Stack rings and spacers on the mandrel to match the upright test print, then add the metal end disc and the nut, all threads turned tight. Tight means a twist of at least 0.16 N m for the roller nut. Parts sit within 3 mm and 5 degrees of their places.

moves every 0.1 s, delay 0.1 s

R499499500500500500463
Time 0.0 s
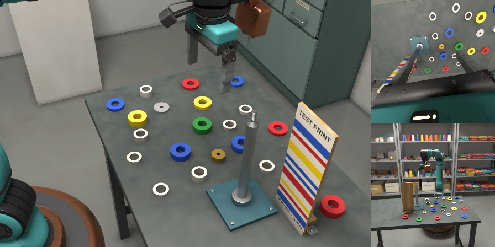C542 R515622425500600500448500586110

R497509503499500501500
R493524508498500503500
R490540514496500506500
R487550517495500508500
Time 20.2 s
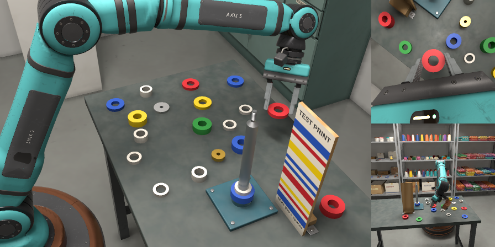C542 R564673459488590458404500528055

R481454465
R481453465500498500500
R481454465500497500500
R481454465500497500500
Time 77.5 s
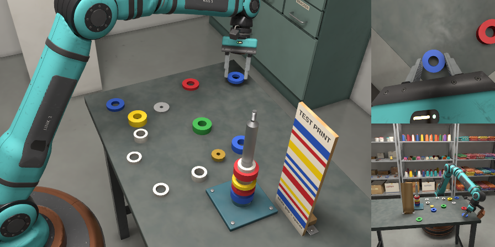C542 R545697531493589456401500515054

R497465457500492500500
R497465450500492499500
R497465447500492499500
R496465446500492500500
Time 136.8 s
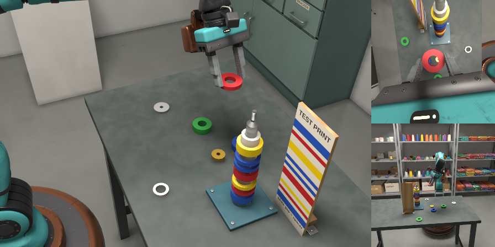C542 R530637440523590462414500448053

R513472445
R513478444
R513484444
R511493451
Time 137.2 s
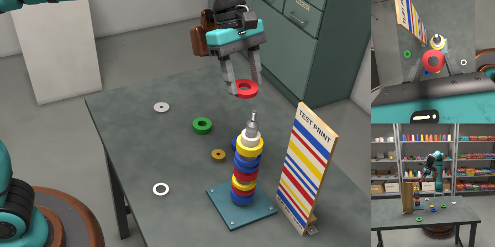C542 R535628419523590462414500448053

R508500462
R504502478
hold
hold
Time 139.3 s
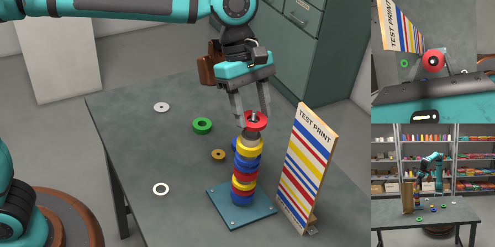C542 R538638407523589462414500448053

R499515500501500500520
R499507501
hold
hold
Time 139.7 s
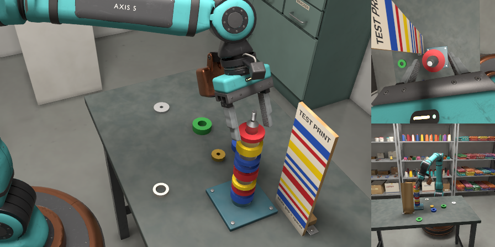C542 R538645406523590462414501448073

R498499500
hold
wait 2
R491496513
R483495525
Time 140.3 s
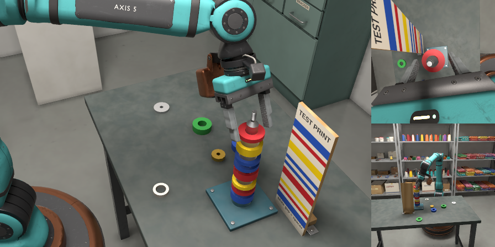C542 R538645407523590462414500448073

R477497530
R476504524500500500484
R472519514
R466532506
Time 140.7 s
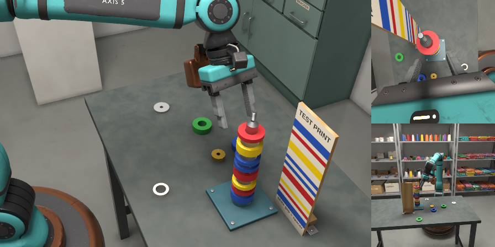C542 R530646416523589462414500448057

R461542501
R460544499
R460546498
R460546497
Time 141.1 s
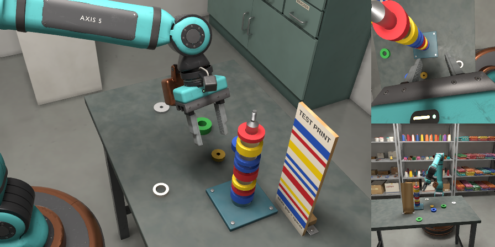C542 R516661417523589462414500448057

R459546497
R460546497
R460546498
R461545498
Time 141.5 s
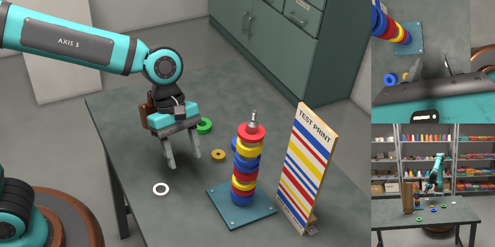C542 R502679415523589462414500448057

R465540499
R471532499
R482519499
hold
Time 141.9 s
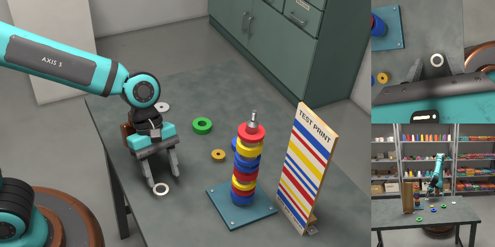C542 R490693415523589462414500448057

R498501500
hold
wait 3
R500499499
hold
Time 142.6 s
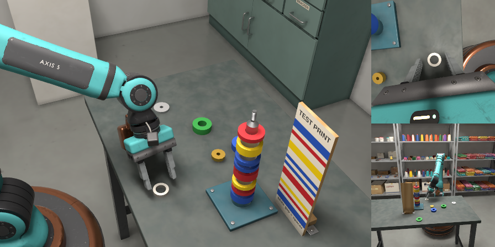C542 R489695415523590462414500448057

hold
hold
R499509500
R499518500
R499521500
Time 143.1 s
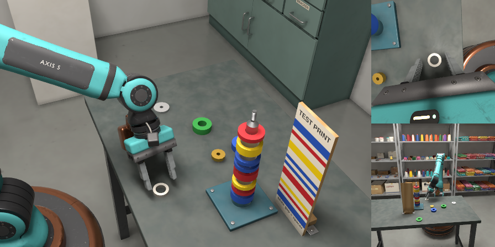C542 R489695415523590462414500448057

R499515500
R499508500
hold
hold
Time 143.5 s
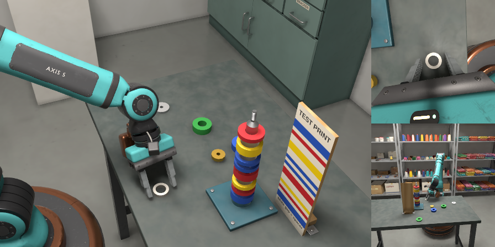C542 R489702415523590462414500448057

R499498500500500500472
hold
hold
hold
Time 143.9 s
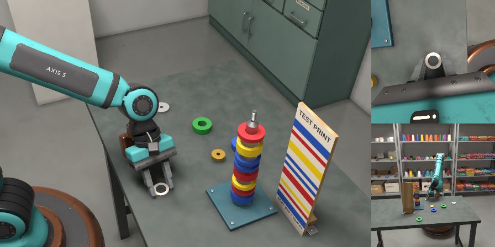C542 R489702415523590462414500448038

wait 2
R500484500
R501467499
R506450498
R512444497
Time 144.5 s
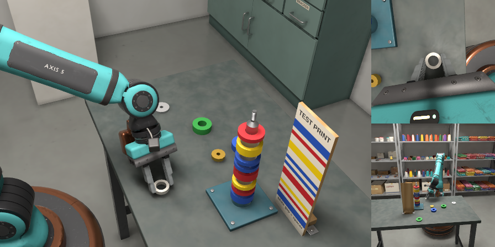C542 R489697415523590462414500448038

R519441496
R524442495
R528443494
R530445494
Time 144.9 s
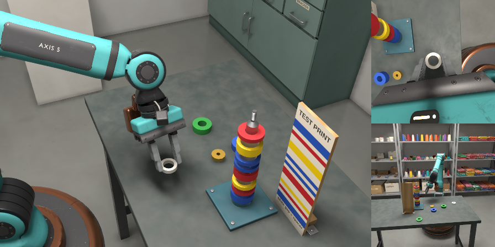C542 R496676414523590463414500448038

R532445494
R532445494
R532445494
R533446493
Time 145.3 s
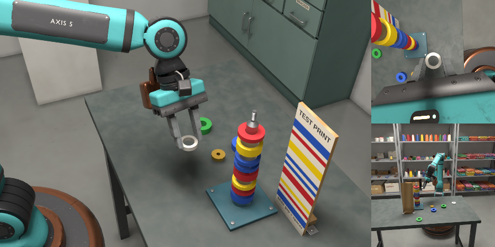C542 R507655412523590463414500448038

R534447493
R536449493
R540455493
R544463492
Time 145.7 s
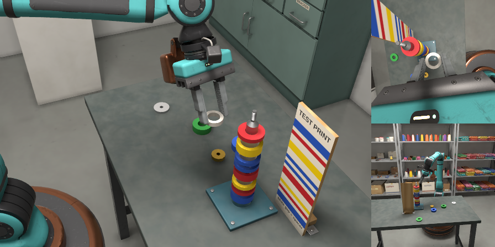C542 R520636409523590463414500448038

R543480493
R536494494
R522501497
hold
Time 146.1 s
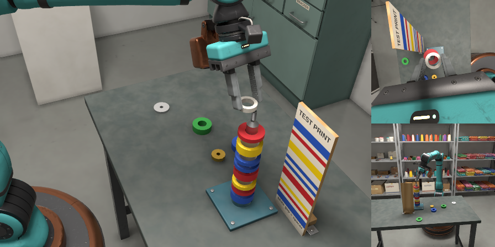C542 R535627407522590462414500448038

hold
hold
R499499500
R499501500
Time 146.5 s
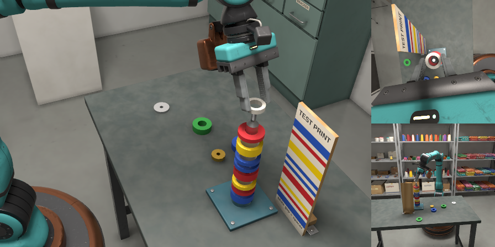C542 R538627407523590462414500448038

R499508500
R499516500
R499521501
R499522501
